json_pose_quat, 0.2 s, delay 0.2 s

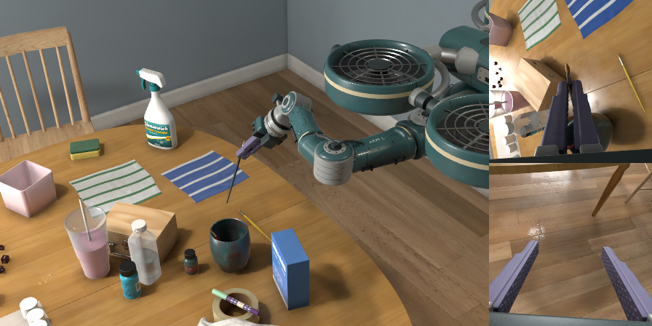R 308 -75 142, 34 63 -70, 92 -36 12, 80. L 387 464 252, 55 36 -75, -22 -80 -55, 5. Camera -913 1193 1255, 72 -40 -57, -52 -85 -5
{"right": {"position": [0.308, -0.075, 0.142], "rotation": [0.170, -0.749, -0.538, -0.347], "gripper": 0.080}, "left": {"position": [0.387, 0.464, 0.252], "rotation": [0.248, -0.916, 0.190, -0.251], "gripper": 0.005}}

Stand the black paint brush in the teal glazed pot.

{"right": {"rotation": [0.170, -0.750, -0.537, -0.347]}, "left": {"position": [0.348, 0.537, 0.270], "rotation": [0.151, -0.922, -0.066, -0.352], "gripper": 0.000}}
